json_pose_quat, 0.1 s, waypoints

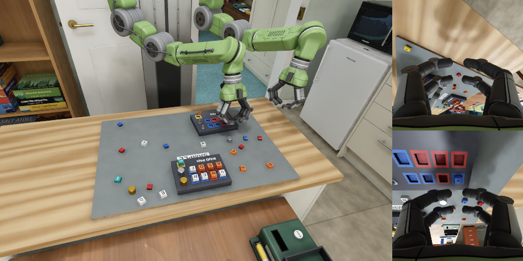R 499 188 54, 29 10 -95, -18 98 4, 17, tips 18 -17 131, 18 16 131, -18 16 130, -18 -16 131. L 484 372 99, 13 -20 -97, 84 54 0, 17, tips 18 17 131, 18 -16 130, -18 -16 130, -18 16 130. Base. Camera 1118 -107 546, -76 18 -63, 20 98 4
{"right": {"position": [0.499, 0.188, 0.054], "rotation": [0.152, -0.084, 0.984, 0.036], "gripper": 0.017, "thumb": [0.018, -0.017, 0.131], "index": [0.018, 0.016, 0.131], "middle": [-0.018, 0.016, 0.130], "ring": [-0.018, -0.016, 0.131]}, "left": {"position": [0.484, 0.372, 0.099], "rotation": [0.107, 0.476, 0.871, -0.058], "gripper": 0.017, "thumb": [0.018, 0.017, 0.131], "index": [0.018, -0.016, 0.130], "middle": [-0.018, -0.016, 0.130], "ring": [-0.018, 0.016, 0.130]}, "base": [0.000, 0.000, 0.000]}

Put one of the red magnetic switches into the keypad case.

{"right": {"position": [0.540, 0.187, 0.062], "rotation": [0.149, -0.162, 0.975, 0.039], "index": [0.018, 0.017, 0.131]}, "left": {"rotation": [0.107, 0.469, 0.875, -0.057]}}
